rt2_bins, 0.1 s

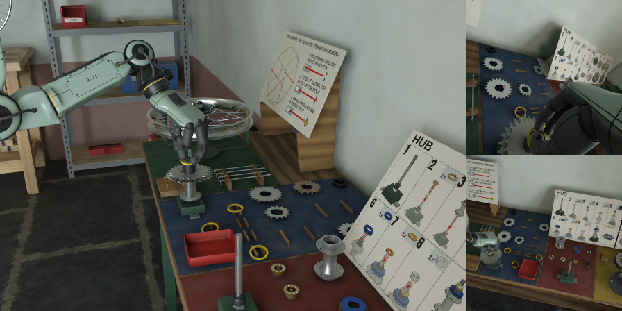R 467 86 152, 1 0 -100, 76 -64 1, 17, tips 19 37 149, 31 70 150, 8 75 150, -14 51 68. Base. Camera 402 -979 586, 15 91 -38, 99 -16 -1

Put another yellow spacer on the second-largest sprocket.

0 128 128 128 128 128 128 207 128 122 129 129 134 129 128 131 129 128 127 131 128 128 128
